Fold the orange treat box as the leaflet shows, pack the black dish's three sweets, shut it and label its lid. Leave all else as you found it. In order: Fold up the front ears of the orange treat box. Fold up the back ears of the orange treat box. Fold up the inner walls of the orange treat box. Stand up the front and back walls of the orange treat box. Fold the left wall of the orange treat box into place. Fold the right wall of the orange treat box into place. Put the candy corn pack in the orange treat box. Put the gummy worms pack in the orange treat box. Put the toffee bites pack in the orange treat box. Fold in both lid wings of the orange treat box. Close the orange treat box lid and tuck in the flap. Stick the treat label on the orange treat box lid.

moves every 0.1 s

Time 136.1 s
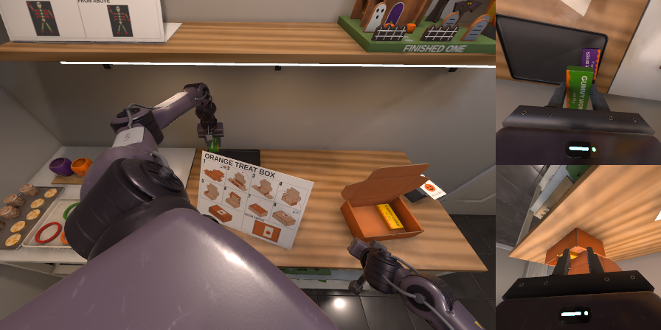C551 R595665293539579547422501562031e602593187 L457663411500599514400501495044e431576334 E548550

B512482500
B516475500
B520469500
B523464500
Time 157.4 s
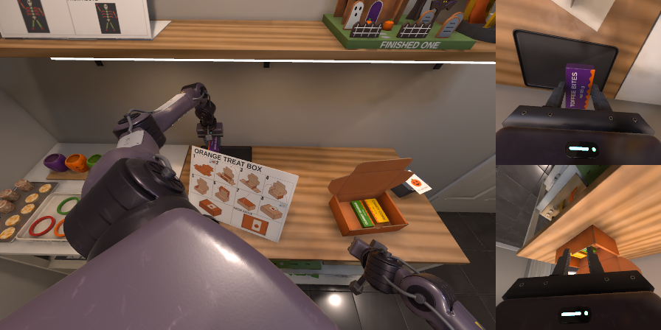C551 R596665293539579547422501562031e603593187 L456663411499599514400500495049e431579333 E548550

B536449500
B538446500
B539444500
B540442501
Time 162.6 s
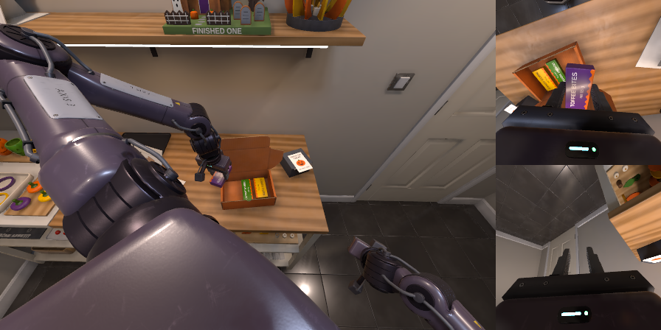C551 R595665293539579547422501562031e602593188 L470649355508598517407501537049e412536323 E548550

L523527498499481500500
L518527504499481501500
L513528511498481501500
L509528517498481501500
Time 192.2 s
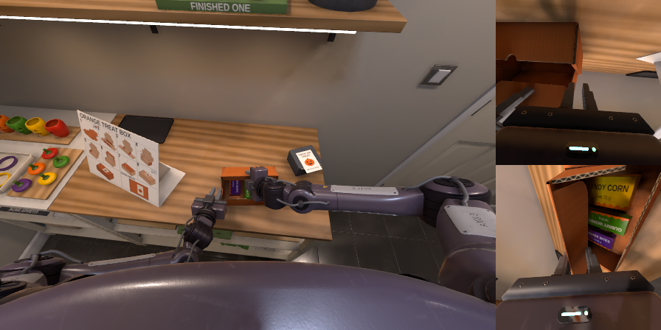C557 R497659339464565568501573431028e597588280 L468666329514546588401500515015e393607247 E500556

R501504495 L490503508492507502500
hold
hold
hold
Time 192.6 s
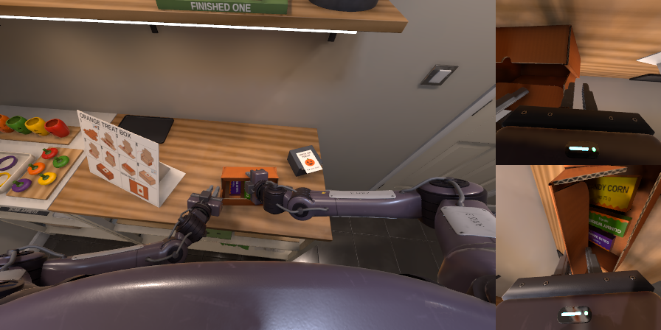C557 R498660338465563569500574433027e597589280 L466667330516550585402500519014e388601249 E500556

hold
hold
L501499498
hold
hold
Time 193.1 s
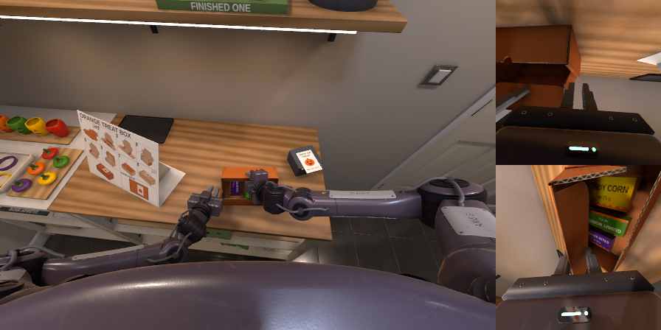C557 R498660338465563569500574433027e597589280 L466667330516550585402500519014e388602249 E500556

hold
L505511502500502500500
L509521504500503500500
L506521503
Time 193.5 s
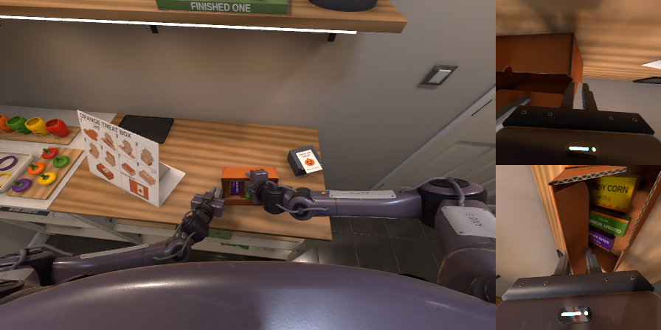C557 R498660338465563569500574433027e597589280 L468672331519550585402500522014e390604249 E500556

R501501499500500500507 L503515500
R501503495495501500500 L501508498
R502506490488502500516
R501509487484501499500
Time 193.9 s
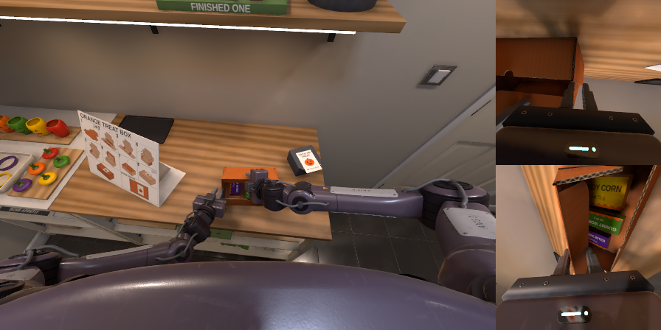C557 R498661337466570563498567426030e597590280 L469674332520548585402501522015e392605250 E500556

R501511486482500499518e497503500
R500511489481499500500
R501512492482499500505
R501518493482500499500
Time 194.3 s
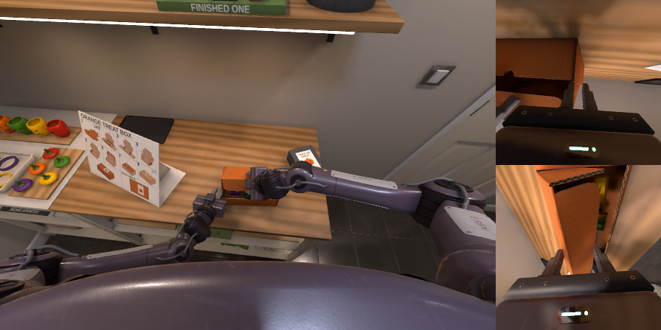C557 R497662335465582546498548412058e596591281 L469674332520548585402501522015e391605251 E500556

R501522496483500498500
R501526495486499499500
R501528492490499499516
R502530481
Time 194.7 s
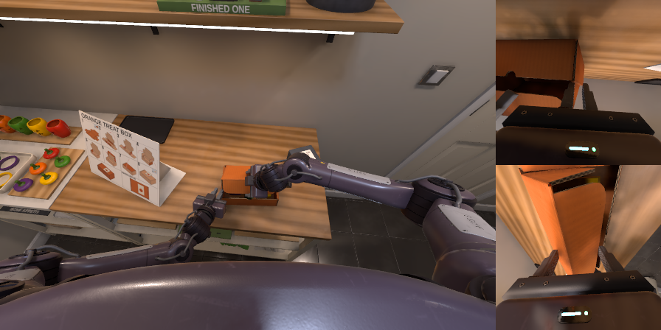C556 R497665335465585539497540409079e593592283 L469674332520549585403501522015e392605251 E500556

R502527474493499498514
R502532469
R502535474 L496504504
R502540474 L493490505
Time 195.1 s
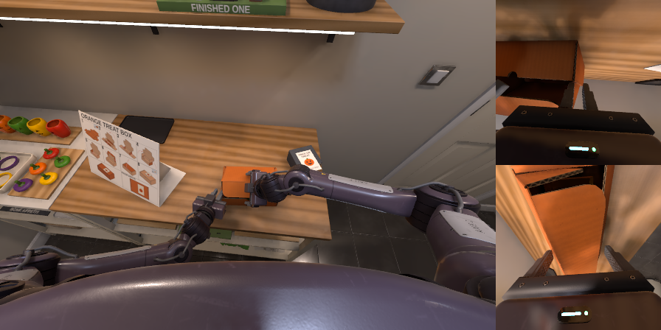C557 R497667331465584542496544410101e595593280 L469674331520549585403501523015e391605251 E500556

R502545476 L490476507
R500500504499501500500 L501501501501500499500
L505506498502500498500
R499501501496500501505
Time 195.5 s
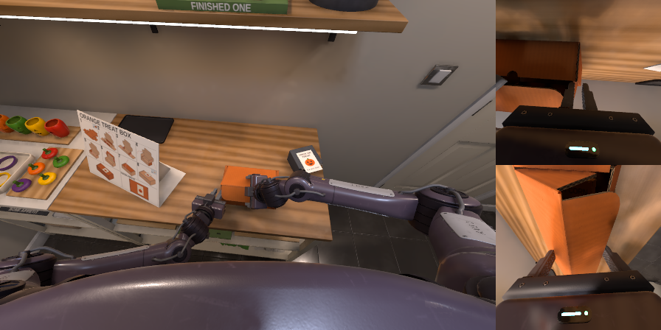C557 R497669328465583544497545411093e596594277 L469674330520551584403500523014e391604248 E500556

hold
hold
hold
hold
